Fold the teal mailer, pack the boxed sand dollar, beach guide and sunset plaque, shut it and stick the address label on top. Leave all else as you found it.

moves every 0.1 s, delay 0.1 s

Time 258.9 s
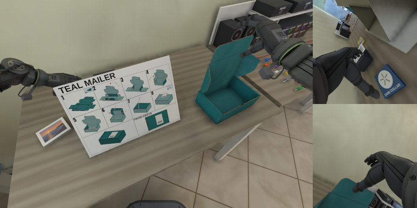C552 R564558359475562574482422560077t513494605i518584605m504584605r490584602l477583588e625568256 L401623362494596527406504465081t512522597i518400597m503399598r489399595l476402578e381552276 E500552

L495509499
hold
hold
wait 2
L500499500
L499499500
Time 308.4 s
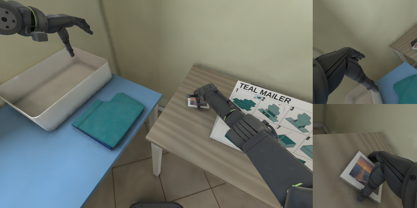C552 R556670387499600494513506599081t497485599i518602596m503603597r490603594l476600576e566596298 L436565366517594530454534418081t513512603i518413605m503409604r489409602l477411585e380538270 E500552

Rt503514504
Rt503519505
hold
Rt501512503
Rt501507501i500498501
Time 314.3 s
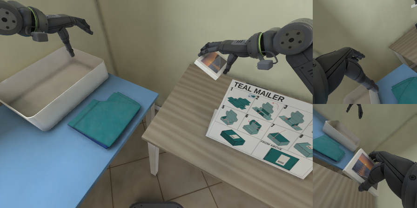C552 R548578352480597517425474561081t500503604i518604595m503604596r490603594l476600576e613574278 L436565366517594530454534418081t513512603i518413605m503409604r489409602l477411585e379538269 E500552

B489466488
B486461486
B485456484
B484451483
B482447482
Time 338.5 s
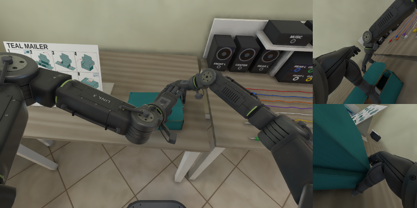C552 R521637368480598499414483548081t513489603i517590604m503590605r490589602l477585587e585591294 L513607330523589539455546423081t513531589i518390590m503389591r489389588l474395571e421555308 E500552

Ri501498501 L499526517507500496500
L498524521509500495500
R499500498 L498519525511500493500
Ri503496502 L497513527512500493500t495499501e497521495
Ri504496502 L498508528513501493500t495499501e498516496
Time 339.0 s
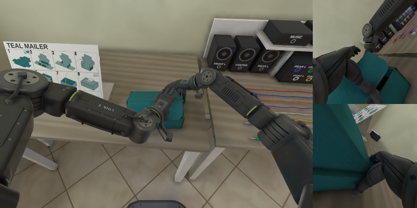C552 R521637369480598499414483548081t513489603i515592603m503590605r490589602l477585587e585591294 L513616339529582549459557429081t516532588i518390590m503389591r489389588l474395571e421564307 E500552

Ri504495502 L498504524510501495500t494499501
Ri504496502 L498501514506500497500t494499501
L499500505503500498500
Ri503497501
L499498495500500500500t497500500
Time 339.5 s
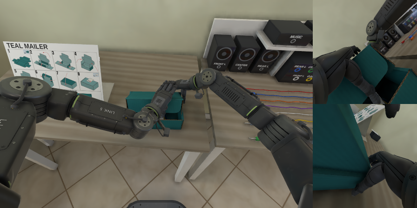C552 R521636368480598499414483548081t513489603i518589604m503590605r490589602l477586587e585591294 L513618347533575557463566435081t512531590i518390590m503389591r489389588l474395571e420569306 E500552

L500496486498500502500
L500493478496500503500
L501490475495501503500t498500499e499490502
Ri501500500 L500487475496501503500e500489502
Ri501501500 L500484476496500502500t500500499e500489502
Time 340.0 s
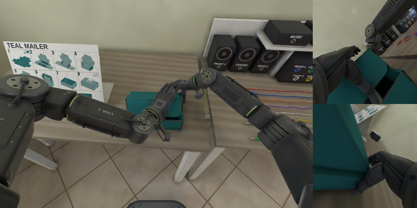C552 R521636368480598499414483548081t513489603i519586605m503590605r490589602l477586587e585591294 L513615339531579553460562432081t510531589i518390590m503389591r489389588l474395571e420567306 E500552

Ri500502499 L500482478497500502500e500489502
Ri500502499 L500481480t501500500e500489502
Ri500502499 L500485484499500501500t502500500
R499499499501500500500
Ri499502500
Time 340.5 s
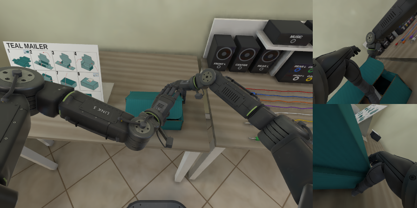C552 R521637368480598499414483548081t513489603i519589604m503590605r490589602l477586587e585591294 L513608332529581551460559430081t511531588i518390590m503389591r489389588l474395571e420563307 E500552

R500499499i499501500 Lt501500501
L500499499
hold
Ri500499500
L499499498t500498502i500502502m500503502r500503503l501503503
L498496498500501500500t500492507i500508507m500509507r500509507l502507508
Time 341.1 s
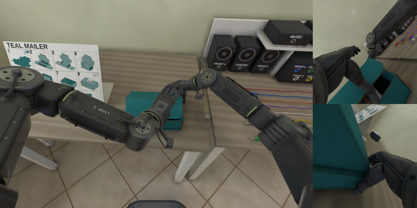C552 R521637368480598499414482548081t513489603i518589604m503590605r490589602l477586587e585591294 L513608331529581551460559430081t512531589i518390590m503389591r489389588l474396571e420562307 E500552

L496493498500502500500t500489509i500511509m500512509r500513509l502511511
L495491498t500490507i500512508m500512508r500513509l501511510
L495490498500502500500t500493504i500513508m500513508r500512508l500511508
L495490498t500496502i500512507m500512506r500512505l500509506
L495491498500502500500t500496502i500511505m500512503r500513502l500509505
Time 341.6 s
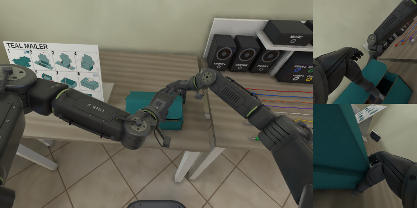C552 R521637368480598499414482548081t513489603i518589604m503590605r490589602l477586587e585591294 L511605331530581550458559431081t512519599i518406601m503406603r489406601l476412585e417560306 E500552

L495491498500502500500t500494503i500512503m500512501r500511501
L495491498500502500500t500492504i500509501m500505500r500505500l500502501e493489498
L495490497500502500500t500491504m500504500r500503500l500501501
L495492498t500488503
L496502502500501500500t500497501i500501500m500502500
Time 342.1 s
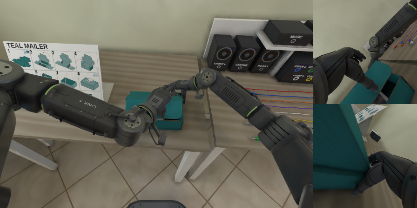C552 R521637368480598499414482548081t513489603i518589604m503590605r490589602l477586587e585591294 L509601330532581549456559432077t512509604i518420605m503419605r489419602l476418589e414556305 E500552

L498513505t500492502i500505501m500504500
L500521509t500499500i500499500m500501500
L501522511t500498500i500498500
L501520514497500502500e505504502
L502517517493500504500i500501500e508495504
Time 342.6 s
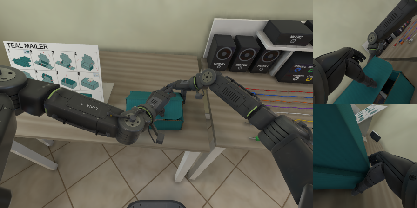C552 R521637368480598499414482548081t513489603i518589604m503590605r490589602l477586587e585591294 L509608334532581549455558432070t512504605i518420606m503421605r489420602l477420590e413560304 E500552

L502515519489500508500t500490502i500506501m500502500e512483507
L503512519485500510500t500481502i500510501m500505500
L503509518483500512500t500478501i500510500m500506500
L504507516483500512500t500483501m500505500r500507500l500505502
L503510512486500510500t498494500i500504500r500508500l500506502
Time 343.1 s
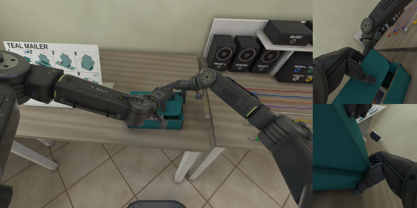C552 R521637368480598499414482548081t513489603i517589604m503590605r490589602l477586587e585591294 L510614342520593530449537422054t515493607i518428606m503426605r489420602l477420590e418553307 E500552

L502515507490500507500t497503499i500499500m500501500r500508500l500506501
L500521500497500502500t497502499
Re499500500 L499522494503500498500t496499499m500499500e500522500
L498517493t495498500i501500500
Ri502497501 L498509496503500499500t495498500i501500500m500499500
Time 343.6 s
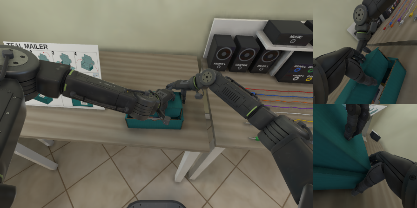C552 R521637368480598499414482548081t513489603i517590604m503590605r490589602l477586587e585591294 L510622342516596524447529420063t516501605i517425606m503426605r489429602l477427591e423553309 E500552

Ri502496501 Lt495499500i501500500
Ri502495501
Ri502494502 Lt496499500i500499500m500499500
Ri501493502
Ri501493502
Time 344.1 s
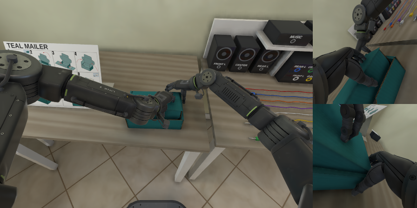C552 R521637368480598499414482548081t513489603i517587604m503590605r490589602l477587586e585591294 L510623342516595525448530420066t516503605i518424605m503425605r489429602l477427591e423554309 E500552

Ri501492502 Lt496498500
Ri501492502 L498501498t497499500
Ri501492502 L496502495498500501500t499499500
Ri501492502 L493502492497500502500t500500501m500499500r500499500l500499500
L492502491497500503500t499500500i500499500m500499500r500498500l500498500
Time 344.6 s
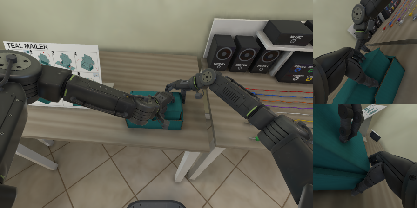C552 R521637368480598499414482548081t513489603i517581606m503590605r490589602l477587586e585591294 L510623341516596523448528420070t518505604i518422605m503424605r489429602l477427591e422554308 E500552

L491502490497501503500t498500500i500499500m500499500r500497500l500497500
Ri501498500 L491503490497501503500t499502499i500499500m500498500r500497500l501499500
Ri501500500 L492504489497500502500t498507498i499495500m500490500r500489500l500492497
Ri500502499 L493507489497500502500t498507498i499490499m500487500r500484500l500489495
Ri499508499 L495510490t497504499i499492498m500488500r500487500l500489495
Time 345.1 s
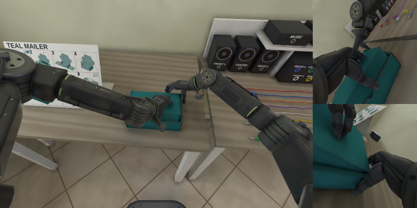C552 R521637368480598499414482548081t513489603i519576607m503590605r490589602l477587586e585591294 L506624337513597519446523419081t516509604i518414604m503415605r489420602l477421590e420552308 E500552

Ri499510498 L497513492t498500500m500492499l500494497
Ri500510498 L499515494r500498500
L499515495i500502501m500499500e504508501
R500496501 L500513496t499500500i500505501m500502500e503506501
R502489506i500502499 L500508497i500506502m501503501e503503501
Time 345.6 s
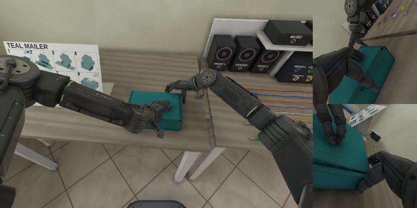C552 R521637368480598499414482548081t513489603i518588605m503590605r490589602l477587586e585591294 L505630334512598518446521419081t513511603i517408603m503404604r489410602l477412586e420556307 E500552

R504480509500501500500 L500500497i500507502m501505501e500501500
R506471504 L500487497i500508503m501506502e499492500
R506466498 L500474497i500509503m501507502e497481500
R505467494e508492501 L500464497i500502501m500503500e496472499
R504474494e509489501 L499461497i500495499e496470498
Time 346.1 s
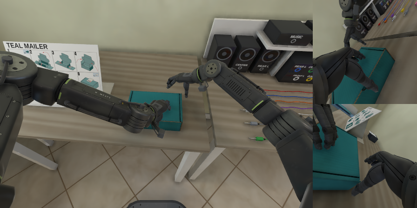C552 R523626370480598500414483548081t513489603i518585605m503590605r490589602l477587586e587587295 L505626333512598518446521418081t513511603i517418606m504410606r489410602l477412586e420554307 E500552

R502485496 L499464497i501493498
L500472498
L500484499
hold
Li500497499
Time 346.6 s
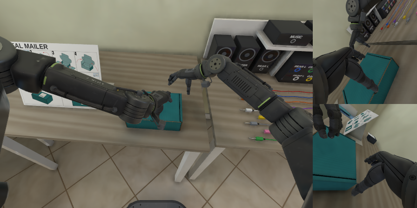C552 R524621369480598499414483548081t513489603i518585605m503590605r490589602l477587586e590585295 L505613333512598518446521419081t513511603i518414605m504411605r489410602l477412586e418544307 E500552

hold
hold
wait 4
R505487487503504502500 L490486495494499504500
R511475475507508504500 L480472491489499507500
R518464462510511506500 L471458486487498509500e485444480
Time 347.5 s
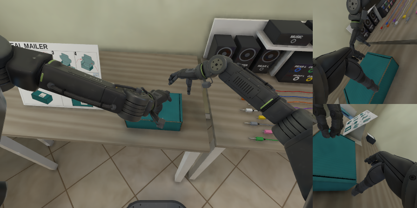C552 R525619367479598502416480550081t513489603i518585605m503590605r490589602l477587586e591585294 L503611332509599514446517417081t513511603i518412605m504411605r489410602l477412586e418542306 E500552

R520459455511513507500 L466451483488498508500e479444472
R520456453512514508500 L460450489490498507500e472451466
R519456455512514508500 L456452499492498505500e467463463
R519457461512513508500 L452457511494498504500
R520458468511513508500 L451463521496499503500
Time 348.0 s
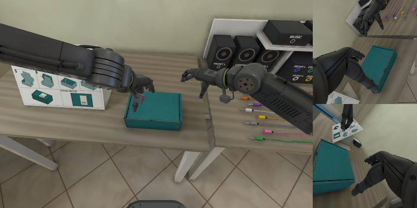C552 R533601350471592525431461561081t513489603i518585605m503590605r490590602l477587586e613579275 L486591329499600498448498415081t513511603i518412605m504411605r489410602l477412586e407520294 E500552

R522459477511513508500 L450469529498499501500
R523459486511514508500 L450473535500499500500
R524460496512514507500 L450476538503499498500
R525460505512514507500 L451477539506499497500e479512482
R527461514512513507500 L451478539508499496500e480513483
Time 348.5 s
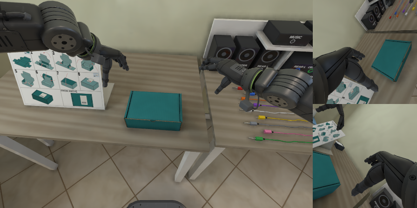C552 R544582344468582548450443565081t513489603i518585605m503590605r490590602l477587586e624569258 L464578343499600497449497414081t513511603i518412605m504411605r489410602l477412586e393521281 E500552

R528462520512513508500 L451478539511499495500e482514484
R529461524512514508500 L451478538513499493500e482517485
R529462525512514508500 L452479537515498492500e483519486
R527464524511514507500 L457482532517498491500e484520486
R523470521510512506500 L464486525518499490500e486519487
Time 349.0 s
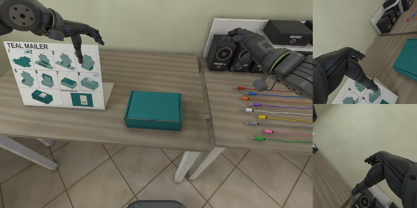C552 R557564354471568567472427562081t513489603i518585605m503590605r490590602l477587586e625568255 L443568361509598516451518415081t513511603i518412605m504411605r489410602l477412586e384527274 E500552

R515481513507508503500 L478491514514499493500
L489496506
hold
hold
hold
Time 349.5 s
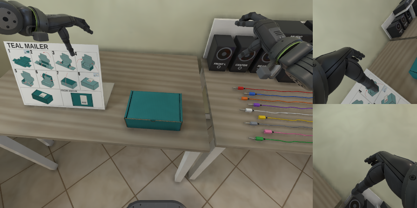C552 R562558359475562575480421558081t513489603i518585605m503590605r490590602l477587586e624572258 L435565367517594530454534418081t513511603i518412605m504411605r489410602l477412586e380532270 E500552

hold
hold
L501499498
L502499498
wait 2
R500499499
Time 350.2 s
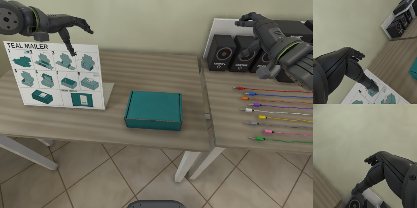C552 R562558359475562575480421558081t513489603i518585605m503590605r490590602l477587586e624572258 L436565367516594530454534418081t513511603i518412605m504411605r489410602l477412586e381532270 E500552

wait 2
B502501503
B508504511
B516508522
B524512534
B531516546
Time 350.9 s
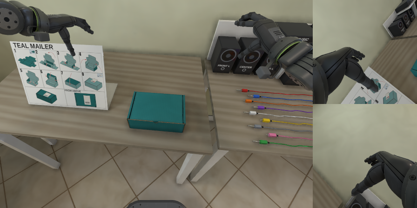C552 R562557360475561575480421558081t513489603i518585605m503590605r490590602l477587586e622572259 L435564367516594530454534418081t513511603i518412605m504411605r489410602l477412586e380532271 E500552

B538520555
B543524563
B547527569
L498499498 B550528574
B552529577
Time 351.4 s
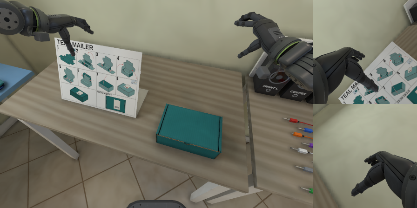C552 R562558359475562575480421558081t513489603i518585605m503590605r490590602l477587586e623572258 L435565367516594530454534418081t513511603i518412605m504411605r489410602l477412586e380532270 E500552

B553530578
B552529576
B549528573
B546526569
B542523562
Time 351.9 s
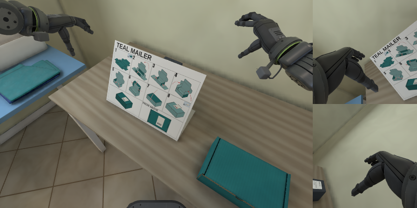C552 R562558359475562575480421558081t513489603i518585605m503590605r490590602l477587586e624571257 L436565366516594530454534418081t513511603i518412605m504411605r489410602l477412586e380532268 E500552

B536519553
B529516543
B522512532
B515507521
B507503509
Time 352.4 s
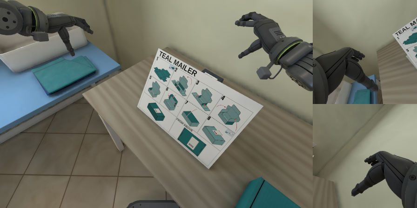C552 R562557359475562575480421558081t513489603i518585605m503590605r490590602l477587586e624571256 L436565366517594530454534418081t513511603i518412605m504411605r489410602l477412586e381532268 E500552

hold
hold
hold
hold
hold
